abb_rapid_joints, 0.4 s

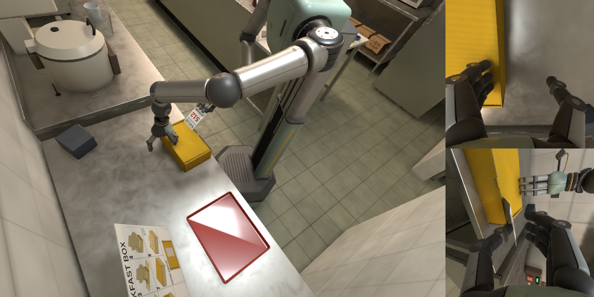R joints 7 31 -86 109 50 -21 16, 397 35 952, 81 47 -34, 30 16 94, 19, tips 0 -21 145, 23 17 146, 0 17 146, -23 17 146. L joints 79 24 -115 68 -58 -3 -14, 601 210 899, 7 4 -100, 86 50 7, 95, tips 0 58 145, 23 -56 146, 0 -55 146, -23 -56 147. Torso joints 911. Base. Camera 527 842 1780, -20 -55 -81, -98 13 15
T_ROB_R: MoveAbsJ [7.0,30.9,-85.7,109.4,50.3,-20.7,15.7], vmax, fine, tool0;
T_ROB_R: g_MoveTo 19.3;
T_ROB_R: Set_thumb [0.0,-20.5,145.4];
T_ROB_R: Set_index [23.0,16.6,146.4];
T_ROB_R: Set_middle [0.0,16.5,146.3];
T_ROB_R: Set_ring [-23.0,17.0,146.5];
T_ROB_L: MoveAbsJ [79.2,24.2,-114.7,68.0,-58.3,-3.0,-13.7], vmax, fine, tool0;
T_ROB_L: g_MoveTo 95.2;
T_ROB_L: Set_thumb [0.0,57.7,145.2];
T_ROB_L: Set_index [23.0,-56.3,146.4];
T_ROB_L: Set_middle [0.0,-55.2,146.5];
T_ROB_L: Set_ring [-23.0,-55.5,146.6];
Set_torso [910.9];
Set_base [0.0,0.0,0.0];

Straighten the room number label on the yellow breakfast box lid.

T_ROB_R: MoveAbsJ [7.1,30.8,-85.6,109.2,50.1,-20.9,15.8], vmax, fine, tool0;
T_ROB_R: g_MoveTo 19.0;
T_ROB_R: Set_thumb [0.0,-20.3,145.6];
T_ROB_R: Set_index [23.0,16.1,146.5];
T_ROB_R: Set_middle [0.0,16.0,146.3];
T_ROB_R: Set_ring [-23.0,17.1,146.4];
T_ROB_L: MoveAbsJ [78.7,24.0,-115.1,68.5,-57.5,-4.9,-12.9], vmax, fine, tool0;
T_ROB_L: g_MoveTo 97.4;
T_ROB_L: Set_thumb [0.0,57.1,145.1];
T_ROB_L: Set_index [23.0,-56.8,146.5];
T_ROB_L: Set_middle [0.0,-57.0,147.4];
T_ROB_L: Set_ring [-23.0,-54.3,147.5];
Set_base [0.0,-0.1,0.0];
